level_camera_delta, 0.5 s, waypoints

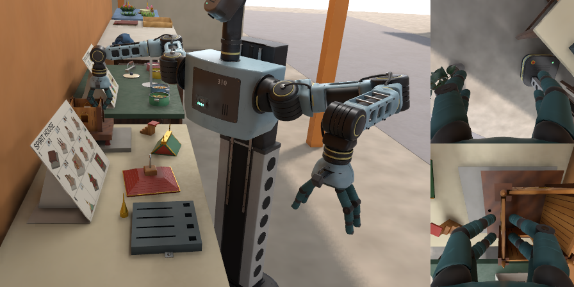R -465 586 1680, -2 100 0, -98 -2 -18, 20, tips 19 -18 130, 19 19 131, -19 19 131, -19 -18 131. L 279 493 772, 0 100 0, -76 0 66, 112, tips 19 66 131, 19 -66 131, -19 -66 131, -19 66 131. Base. Camera 1500, 2 40 92, 100 -6 0

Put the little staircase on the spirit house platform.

R500456498500501500537t500481500i500518500m500518500r500481500 L500500500 B500500500
